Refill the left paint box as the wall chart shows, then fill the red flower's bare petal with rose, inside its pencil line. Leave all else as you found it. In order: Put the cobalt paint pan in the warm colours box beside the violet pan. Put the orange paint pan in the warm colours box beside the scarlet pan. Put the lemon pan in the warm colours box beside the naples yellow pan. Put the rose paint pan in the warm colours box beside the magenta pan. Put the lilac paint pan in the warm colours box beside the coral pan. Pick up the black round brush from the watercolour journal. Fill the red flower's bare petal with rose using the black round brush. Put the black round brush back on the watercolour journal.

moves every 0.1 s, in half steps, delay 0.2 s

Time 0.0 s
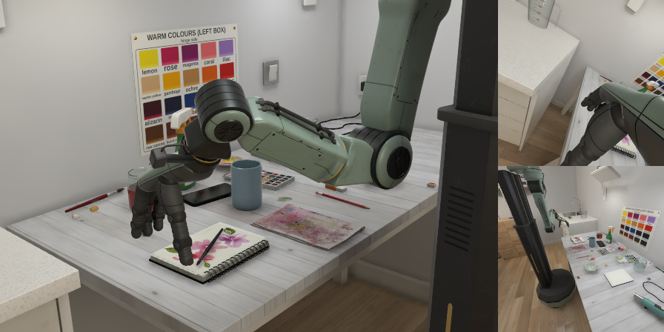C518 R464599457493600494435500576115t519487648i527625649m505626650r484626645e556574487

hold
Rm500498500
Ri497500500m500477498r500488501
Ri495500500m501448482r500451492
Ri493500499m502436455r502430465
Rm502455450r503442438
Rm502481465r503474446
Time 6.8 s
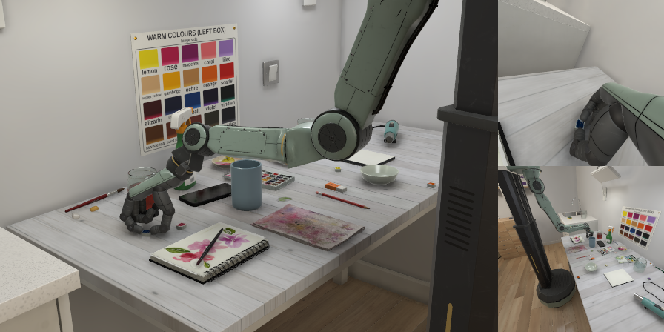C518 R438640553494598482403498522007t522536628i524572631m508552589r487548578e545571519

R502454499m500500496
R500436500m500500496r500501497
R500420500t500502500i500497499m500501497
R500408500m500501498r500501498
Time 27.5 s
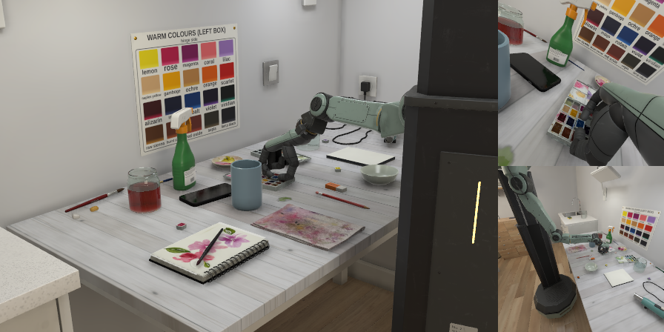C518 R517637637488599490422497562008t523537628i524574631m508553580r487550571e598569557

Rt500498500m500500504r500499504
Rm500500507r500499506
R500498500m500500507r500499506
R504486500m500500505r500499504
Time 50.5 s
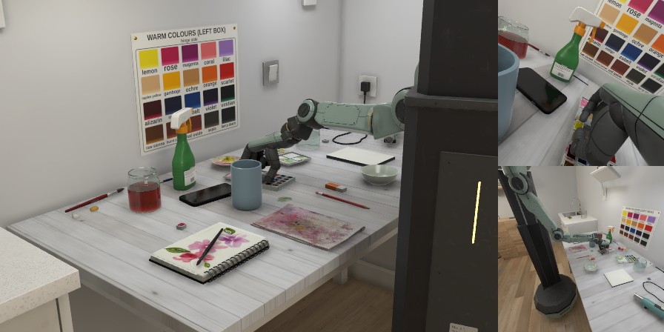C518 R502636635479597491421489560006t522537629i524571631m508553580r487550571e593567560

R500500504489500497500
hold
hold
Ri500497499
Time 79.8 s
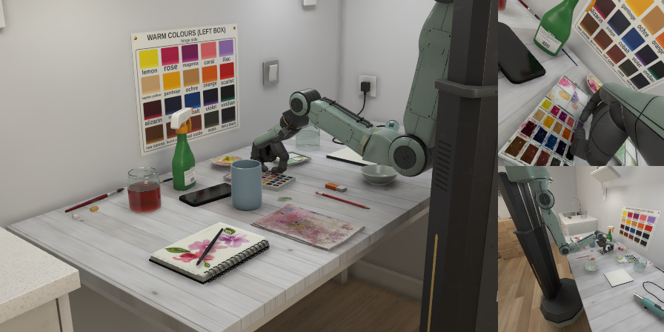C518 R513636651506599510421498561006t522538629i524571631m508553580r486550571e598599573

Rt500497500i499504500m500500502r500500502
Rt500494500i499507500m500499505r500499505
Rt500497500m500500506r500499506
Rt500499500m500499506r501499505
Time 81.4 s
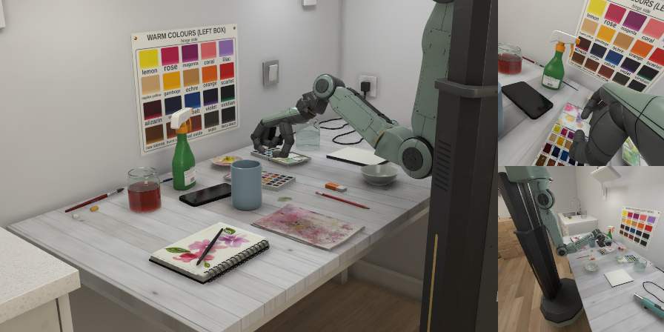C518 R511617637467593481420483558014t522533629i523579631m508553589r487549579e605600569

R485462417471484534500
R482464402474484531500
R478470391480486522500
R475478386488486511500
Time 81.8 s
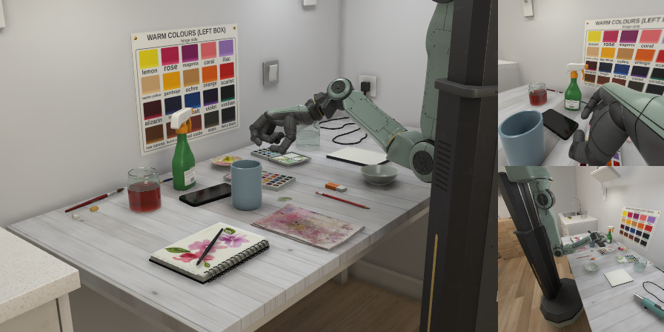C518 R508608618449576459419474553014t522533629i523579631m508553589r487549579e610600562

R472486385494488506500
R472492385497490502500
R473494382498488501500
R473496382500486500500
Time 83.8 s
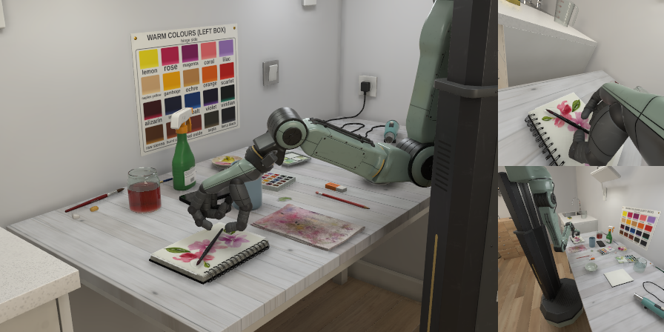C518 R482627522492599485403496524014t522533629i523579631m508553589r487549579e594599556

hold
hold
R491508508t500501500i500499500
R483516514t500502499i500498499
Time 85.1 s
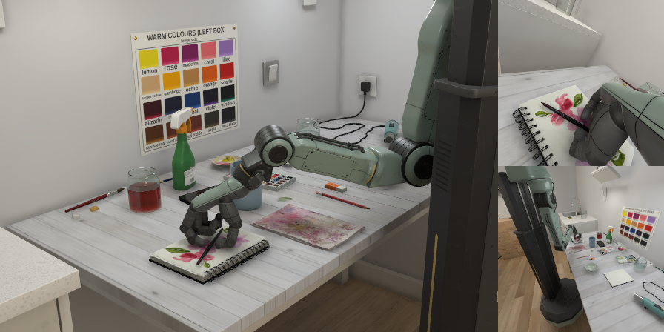C518 R477636525493599485403497523010t523536628i523577630m508553589r487548579e592599556

Rt500504501i501495500
hold
Ri500495500
Ri500495500
Rt499501500i500495500
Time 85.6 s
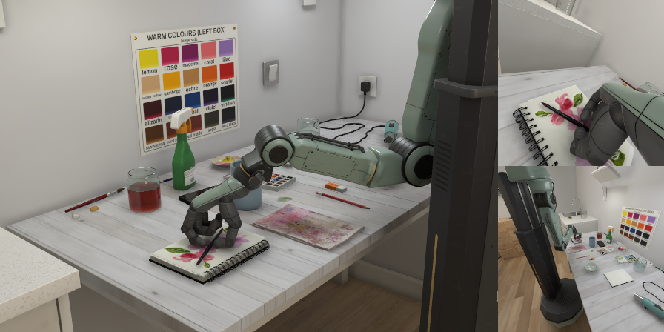C518 R478636525493599485403497523004t523539628i524572630m508553589r487548579e592599556

Rt500502500i501495500
Rt500503500i501495500
Rt500504500i501495500
Rt500504500
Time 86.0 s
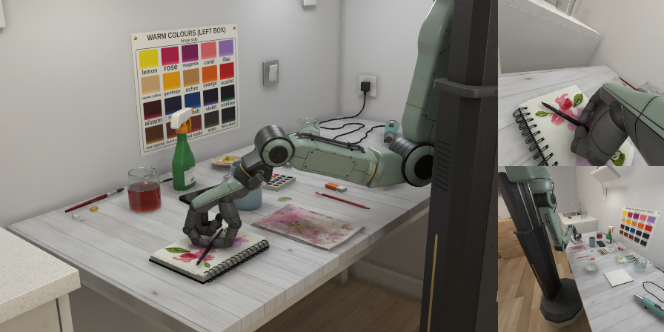C518 R477636525493599486403497523000t523541628i525566631m508553589r487548579e592599556

Rt499500500i500499499
Rt500501499i500498498m500500497r500500497
R500500500m500500496r500500496
R501488502t500503500i500497499
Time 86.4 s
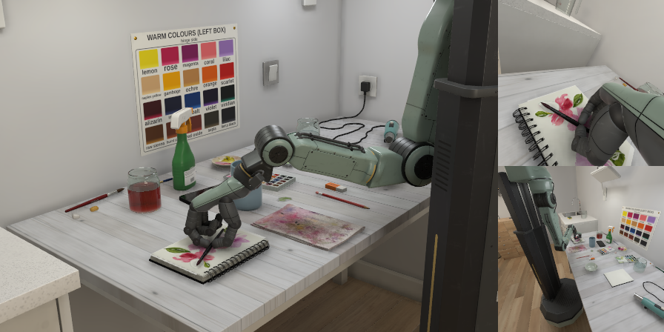C518 R477636525493599485403497523000t522542628i525565631m508553589r487548579e592599556

R503472505m500500496r500500497
R510456517502500499500m500500496r500501497
R516444532504498500500t500502499
R528438553506498499500
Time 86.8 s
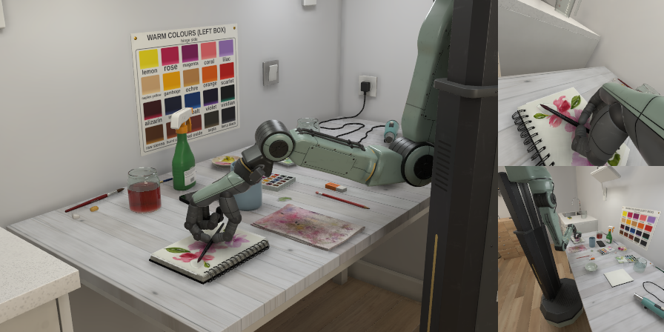C518 R478630527493599486403497523000t522543629i525564631m508553583r487549574e592599556

R537436573510498497500
R543442588513496495500
R548450597513494495500
R549456603516496496500
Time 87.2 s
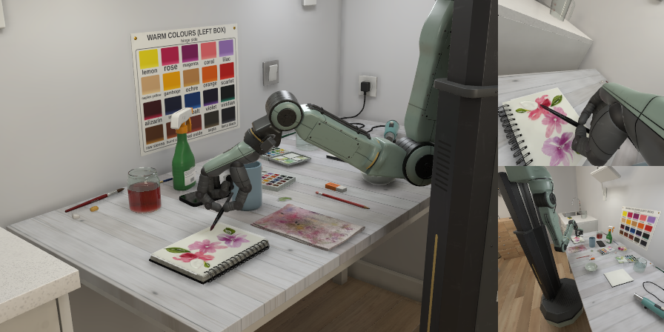C518 R486617543494600493402496521000t522543629i525564631m508553582r487549573e596599559

R549462608518496495500m500500499r499501499
R549468608518496495500
R548470611518496495500
R545472612519494494500
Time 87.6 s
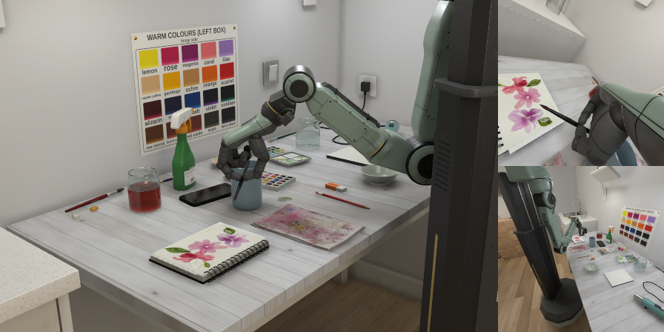C518 R498607569497600505401496517000t522543629i525564631m508553581r486550572e601600562

R543474613520494495500
R539474614520496495500
R537474615520496495500
R532472615523494496500
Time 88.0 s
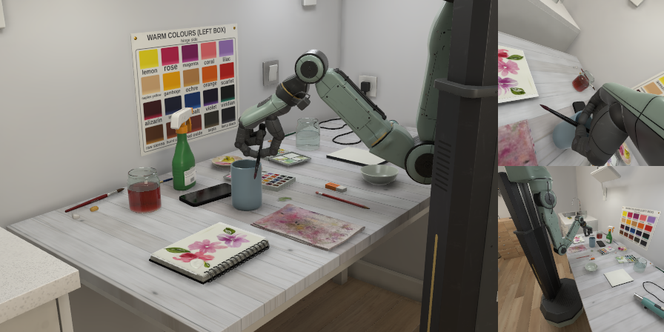C518 R507602591499599517401497513000t522543629i525564631m508553581r486550572e602600564

R532470615523496496500
R528464615523496496500
R525462614523494496500
R523462615523496496500
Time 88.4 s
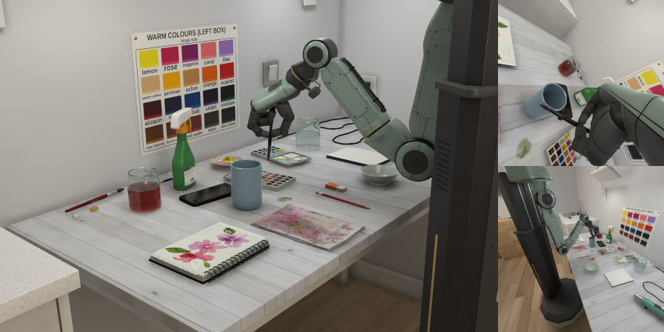C518 R514594620500594534400497507000t522543629i525564631m508553581r486550572e598599569

R522462616521496497500
R521462615521496497500
R522462614521496497500
R522464614522496499500
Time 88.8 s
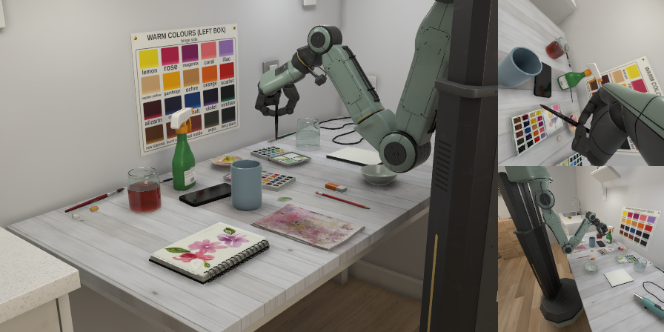C518 R518587643500589546400498504000t522543629i525564631m508553581r486550572e591597579

R522468616522496499500
R523472615522496499500
R524476617521496500500
R527482618521496500500
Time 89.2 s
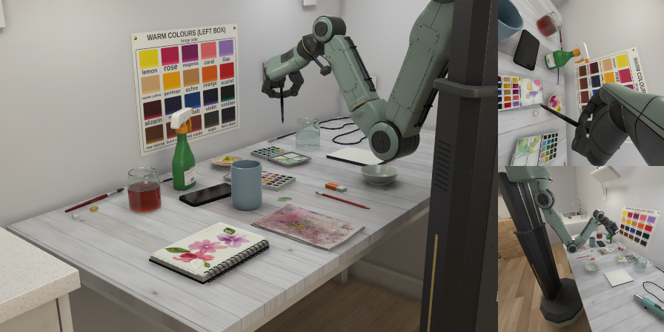C518 R523579669499580560400499500000t522543629i525564631m508553581r486550572e589593592

R530490619521496500500
R532498618519496501500
R533502617519496501500
R535508616519498501500
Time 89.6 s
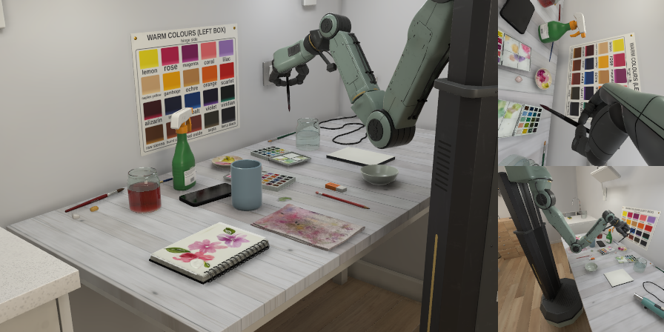C518 R530576696497571570400499496000t522543629i525564631m508553581r486550572e590589603

R535516616517498502500
R539524614516496500500
R537528607514496501500
R534532593513498502500
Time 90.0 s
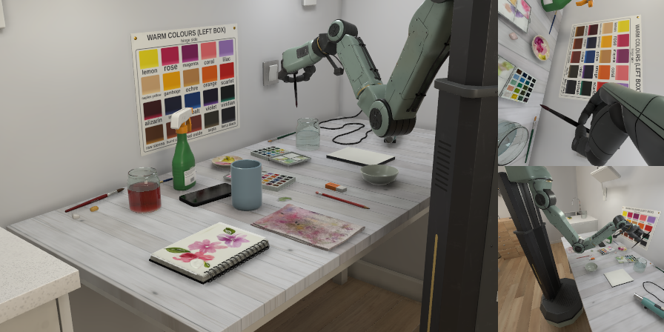C518 R538579722495562578400500493000t522543629i525564631m508553581r486550572e593584613

R530534575512498500500
R523536549
R513534527505500502500
R505524509
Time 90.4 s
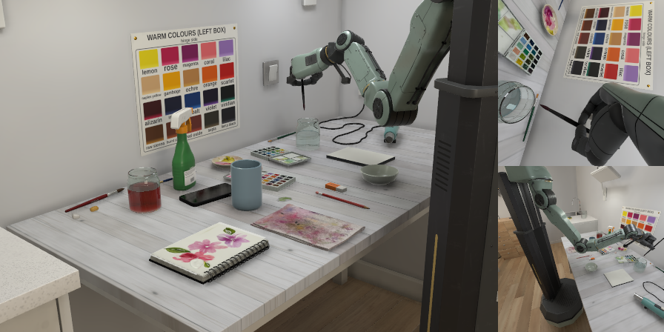C518 R544586740493557582400500492000t522543629i525564631m508553581r486550572e597581620

hold
R499500498
hold
R499504498
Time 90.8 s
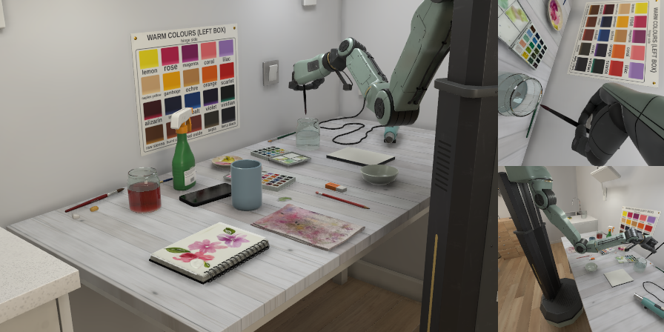C518 R545589741493555583400500492000t522543629i525564631m508553581r486550572e597581620

R503524489
R506548478m500500501r500499501
R507564471
R506570469
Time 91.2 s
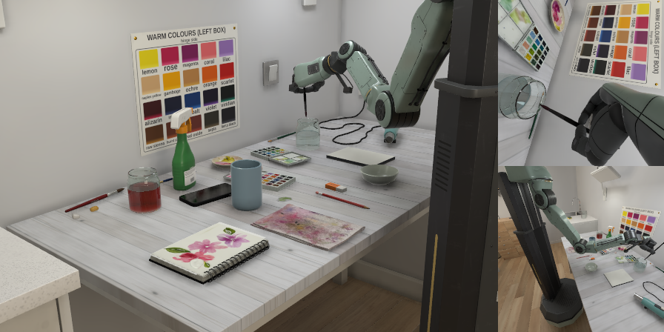C518 R546594739493555583400500492000t522543629i525564631m508553581r486550572e598583616

R504560475
R502542483
R505520493
R505508497
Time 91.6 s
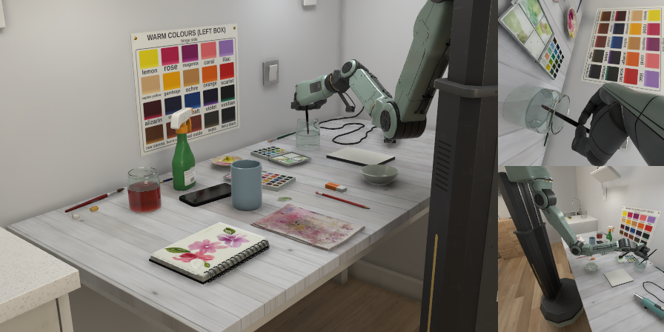C518 R547607733493555583400500492000t522543629i525564631m508553582r486549573e600588609

R497500499
R490500499
R494498501
R503498501
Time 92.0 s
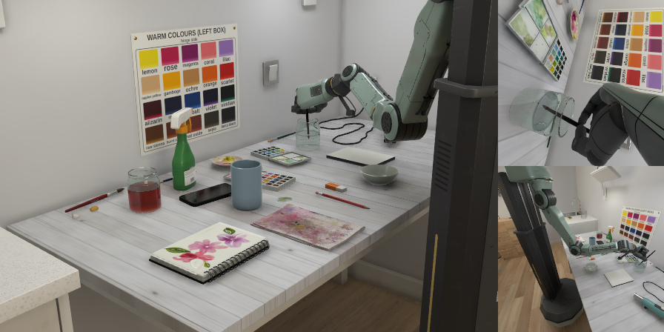C518 R546608733493555583400500492000t522543629i525564631m508553582r486549573e599588608

hold
hold
R500500500
hold
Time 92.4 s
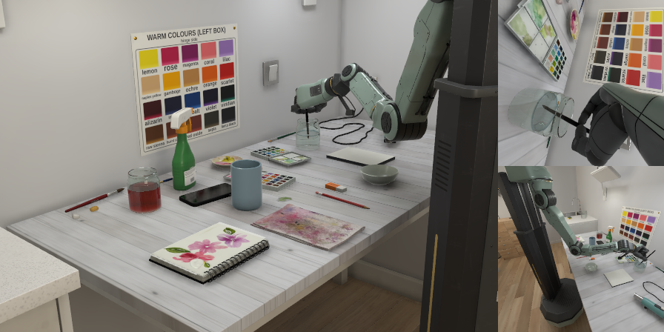C518 R547608733493555583400500492000t522543629i525564631m508553582r486549573e600588608

R501498502
R499480507
R500460516
R498438524
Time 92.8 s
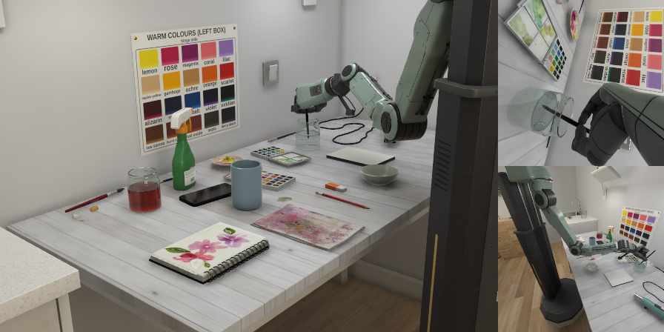C518 R547606734493555583400500492000t522543629i525564631m508553582r486549573e599588609

R496422530
R492408527497500499500
R485406515497498499500
R467424477496496500500
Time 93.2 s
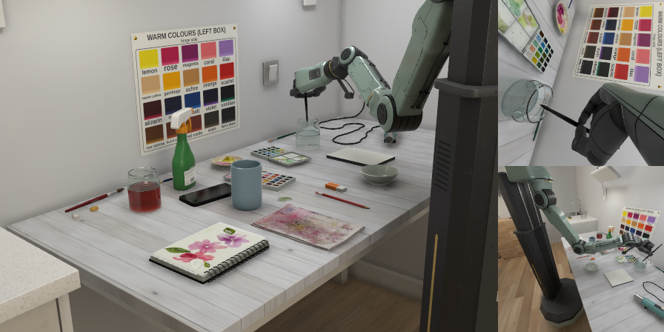C518 R546590739493556583400500492000t522543629i525564631m508553582r486549573e598582618

R450452439493496499500
R444480417492496498500
R446502409492494498500
R450520407491494500500
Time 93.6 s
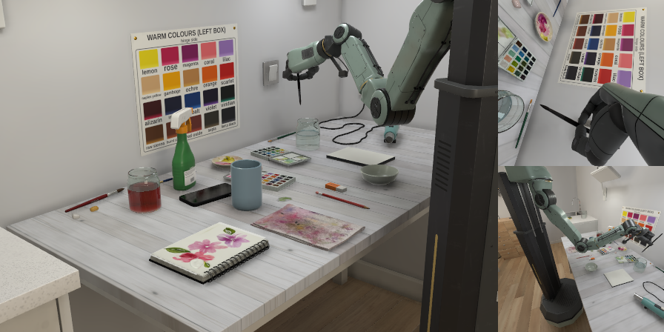C518 R535578726491560579401500488000t522543629i525564631m508553582r486549573e593582617

R455530408491494500500
R457534407490494499500
R458534409489494497500
R456534410489492497500
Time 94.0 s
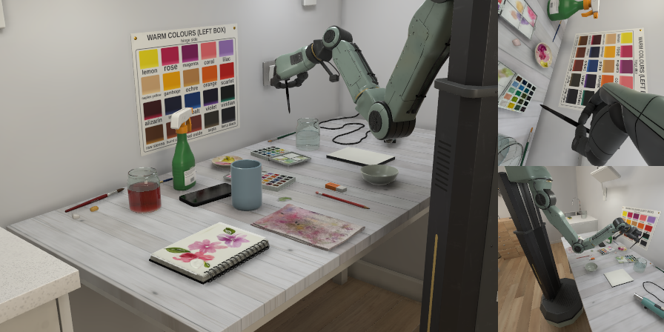C518 R526584708488564575401500484000t522543629i525564631m508553582r486549573e591588605

R456534410490492499500
R456534410488492500500
R456534410490492499500
R456536410490494499500
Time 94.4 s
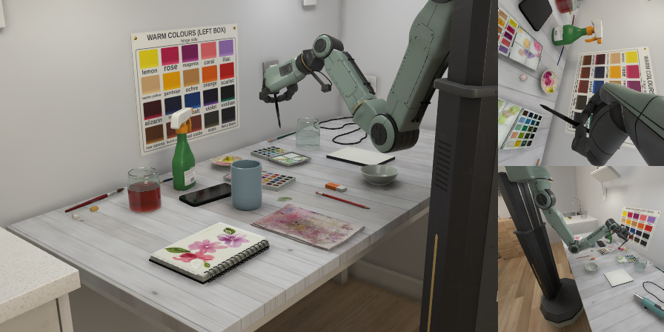C518 R516592687485570569402500479000t522543629i525564631m508553582r486549573e591593594

R457540412489494497500
R458544416492494498500
R458550418492494498500
R464554428493494499500
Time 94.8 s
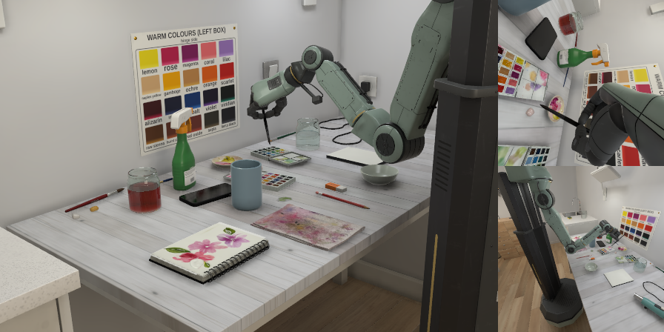C518 R505602665484576563403500474000t522543629i525564631m508553582r486549573e592596584

R472556442493494499500
R484552463
R492542482
R496524493
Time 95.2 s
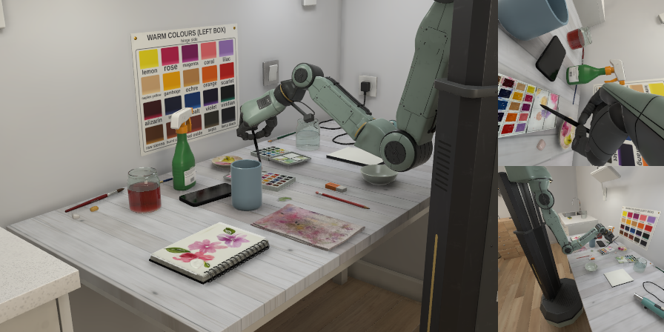C518 R500612654483578560404500472000t522543629i525564631m508553582r486549573e595598577

R499506498
hold
hold
hold
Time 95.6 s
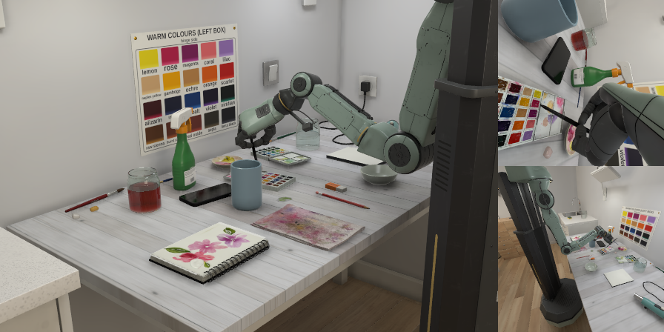C518 R500616653482578560404500471000t522543629i525564631m508553582r486549573e596598576

hold
R499508498
R498518497
R500518496
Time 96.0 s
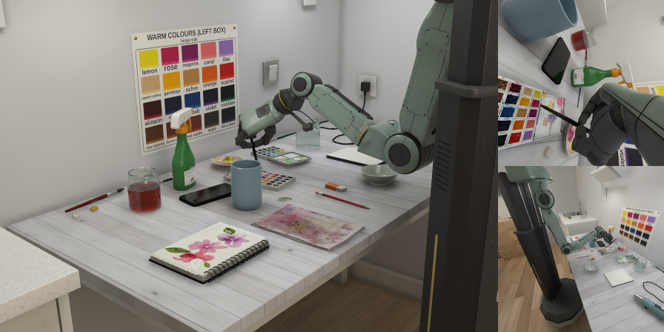C518 R500616653482578560404500471000t522543629i525564631m508553582r486549573e596598575

R501512497
R500508500
R499506503
R498502505
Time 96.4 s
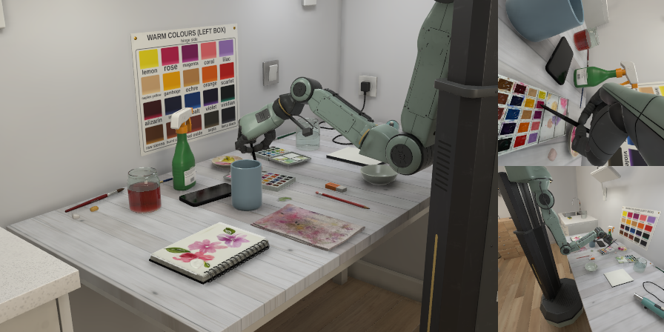C518 R499619653482578560404500471000t522543629i525564631m508553582r486549573e596599574

R498500508
R501500502
R502500495
R501500497
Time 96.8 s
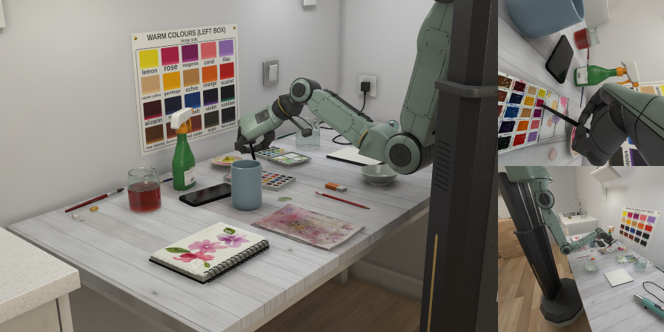C518 R499620654482578560404500471000t522543629i525564631m508553582r486549573e596598575

R500500504
R499500503
R500500496
R501500497
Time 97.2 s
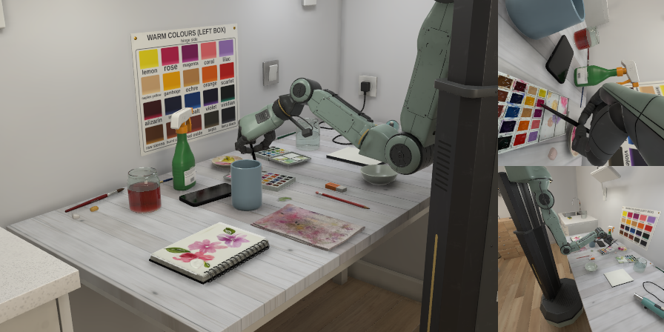C518 R499620654482578560404500471000t522543628i525564631m508553582r486549573e596598575

R499500503
R501500502
R501500497
R500500500
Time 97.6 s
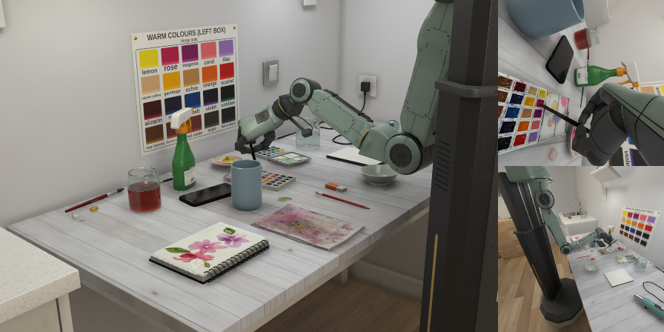C518 R499620654482578560404500471000t522543628i525564631m508553582r486549573e596598575

R499500503
R500500500
R502500495
R502500499
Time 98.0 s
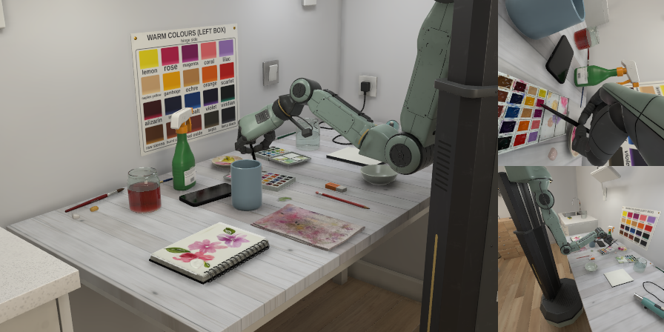C518 R499620654482578560404500471000t522543628i525564631m508553582r486549573e596598575

R498500505
R499500503
R501500497
hold
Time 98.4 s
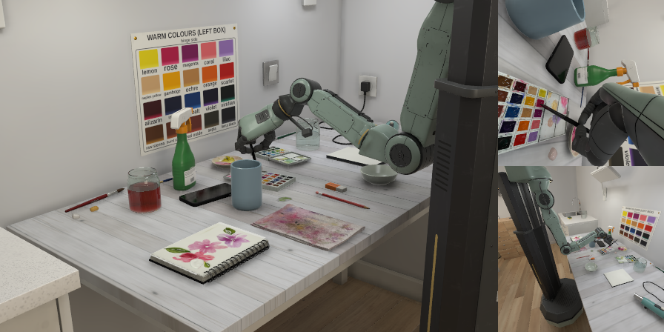C518 R499620654482578560404500471000t522543628i525564631m508553582r486549573e596598575

hold
hold
R498482497
R493460492
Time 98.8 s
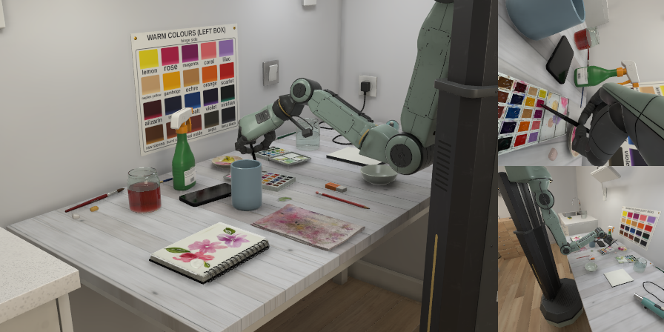C518 R499620653482578560404500471000t522543628i525564631m508553582r486549573e596598575

R480440481497498499500
R466428464495498498500
R448424444495496498500
R437430425494496497500
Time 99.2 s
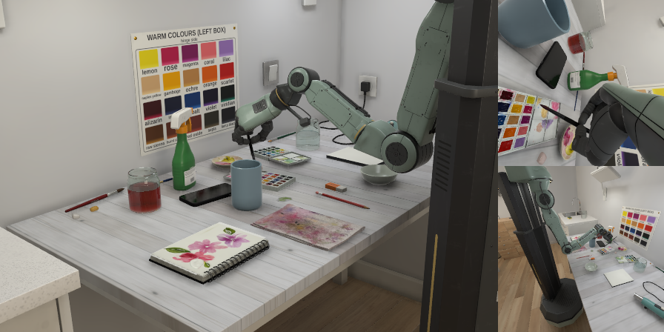C518 R494606647482579558405500470000t522543628i525564631m508553582r486549573e592597577

R432442412494496497500
R433456405492494498500
R434470399492494498500
R439478395492494498500
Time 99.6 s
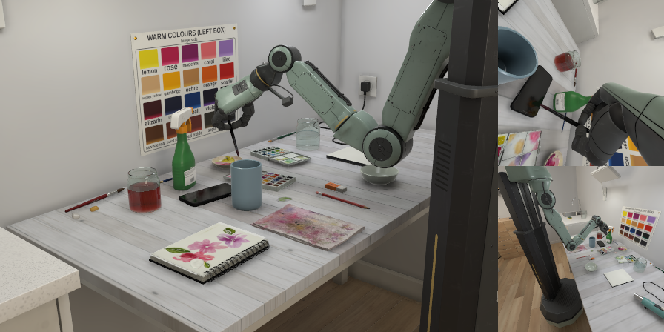C518 R481595630482582554406500467000t522543628i525564631m508553582r486549573e580594578

R445486389492494498500
R450492386490494499500
R453496384490494499500
R461498382491492496500
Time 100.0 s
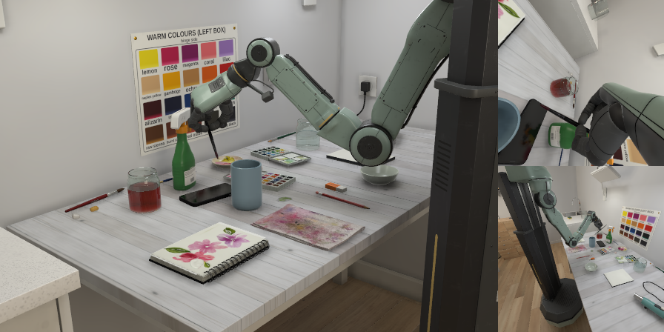C518 R468592605481586548407500464000t522543628i525564631m508553582r486549573e571592573

R469500380491492496500
R474502379490494499500
R480508378490494499500
R486514377491494496500
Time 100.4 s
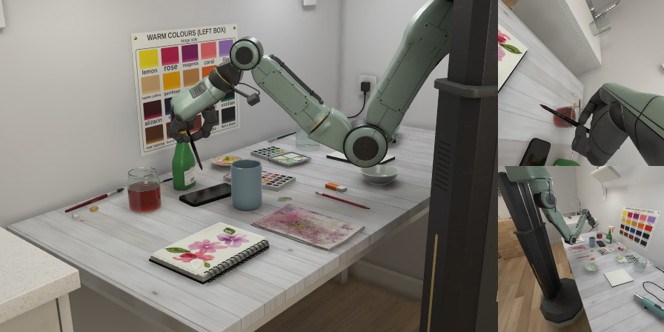C518 R461592578482589542409500459000t522543628i525564631m508553582r486549573e566590565

R492522379491494496500
R497532380492494498500
R503548386492494498500
R507558393492494498500
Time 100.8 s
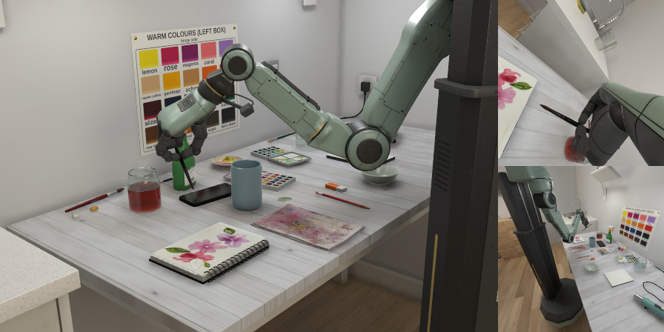C518 R459597551483592536410501456000t522543628i525564631m508553582r486549573e565590556

R508562408495496498500
R510564423495496498500
R508556445
R505540468
